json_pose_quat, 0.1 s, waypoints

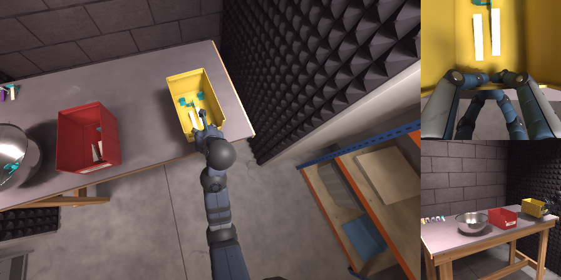R 483 -63 67, 57 2 -82, -56 -72 -41, 11, tips 0 -15 144, 13 -1 145, -2 12 144, -12 2 144. Base. Camera 253 -16 617, 35 -11 -93, -29 -96 0
{"arm": {"position": [0.483, -0.063, 0.067], "rotation": [0.120, -0.885, 0.355, -0.275], "gripper": 0.011, "thumb": [0.000, -0.015, 0.144], "index": [0.013, -0.001, 0.145], "middle": [-0.002, 0.012, 0.144], "ring": [-0.012, 0.002, 0.144]}, "base": [0.000, 0.000, 0.000]}

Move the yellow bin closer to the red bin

{"arm": {"position": [0.483, -0.007, 0.068], "rotation": [0.121, -0.885, 0.353, -0.279], "gripper": 0.000, "thumb": [0.000, -0.009, 0.142], "index": [-0.002, 0.004, 0.136], "middle": [0.004, 0.001, 0.139], "ring": [-0.001, -0.007, 0.138]}}
